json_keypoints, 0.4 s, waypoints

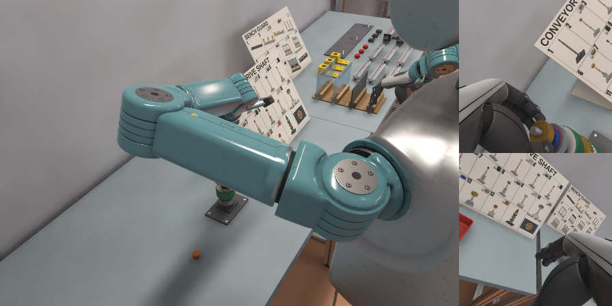R 404 -338 213, 0 0 -100, 100 0 0, 96, tips 15 -12 123, 21 106 124, 4 106 125. L 529 162 241, 0 1 -100, -100 -8 0, 25, tips 15 -27 124, 23 -67 125, 6 -66 125. Base. Camera -194 554 844, 69 -39 -61, -54 -84 -6
{"right": {"points": [403.8, -338.0, 332.9, 345.7, -338.1, 212.9, 461.7, -338.0, 212.8], "thumb": [15.0, -12.0, 123.1], "index": [21.2, 105.6, 124.3], "middle": [4.1, 106.3, 125.3]}, "left": {"points": [529.3, 161.1, 360.8, 507.0, 160.0, 240.8, 551.9, 163.6, 240.9], "thumb": [14.5, -26.5, 123.8], "index": [23.2, -67.0, 125.5], "middle": [5.7, -66.3, 124.6]}, "base": [0.0, 0.0, 0.000]}

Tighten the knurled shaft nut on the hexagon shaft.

{"right": {"points": [404.0, -338.3, 332.6, 345.9, -338.3, 212.6, 461.9, -338.3, 212.6]}, "left": {"points": [529.4, 160.9, 359.9, 517.0, 170.6, 239.9, 541.6, 153.0, 239.8], "thumb": [18.8, -61.9, 108.9], "index": [21.0, -47.7, 118.3], "middle": [5.3, -50.3, 117.9]}, "base": [-0.1, 0.0, 0.000]}
